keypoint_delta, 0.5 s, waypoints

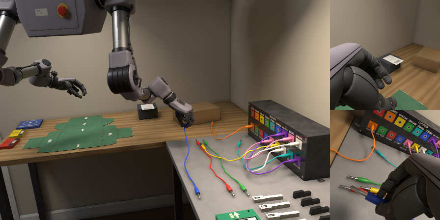R 67 475 1310, 3 100 9, 99 -1 -17, 6, tips 14 35 124, 21 56 126, 5 55 124, -12 42 57, -28 40 51. L -448 344 1486, 66 75 -6, -32 21 -92, 22, tips 15 -28 124, 22 -65 125, 5 -66 125, -11 -40 66, -27 -38 59. Base. Camera 596, -2 29 96, 100 6 0

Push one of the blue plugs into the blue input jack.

R565466481515501502498501489t506536482i498480491m500485491r500500500l500500500 L500500500499501496502499504t500500501i500500500m500499499r500500500l500500500 B500500500
